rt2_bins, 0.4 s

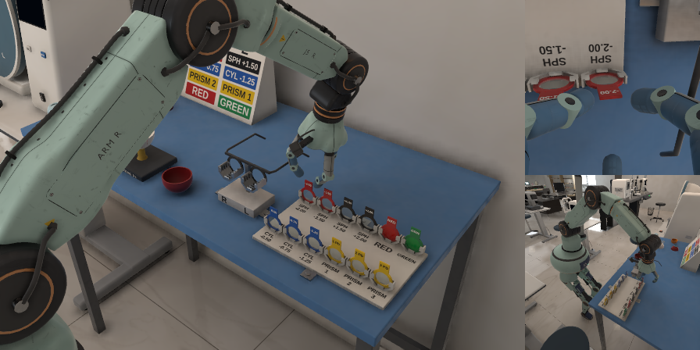R 574 -117 73, 4 19 -98, 64 75 17, 54, tips 0 -25 147, 22 12 147, -48 27 147. Base. Camera -243 -488 688, 70 42 -57, 50 -86 -2

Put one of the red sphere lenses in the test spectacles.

0 128 128 116 128 128 128 158 128 128 128 128 128 128 128 128 128 128 128 128
